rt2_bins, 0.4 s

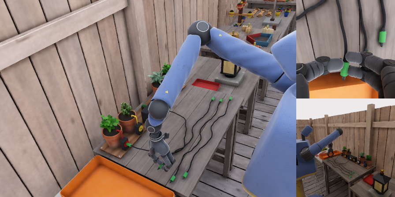R 499 318 907, -10 0 -99, -99 -8 10, 4, tips 0 -15 158, 15 9 161, -15 14 161. Base. Camera -112 859 1913, 63 -52 -58, -70 -71 -12

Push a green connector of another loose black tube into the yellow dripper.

0 162 102 146 127 125 73 255 128 128 128 128 128 128 128 128 128 128 128 128
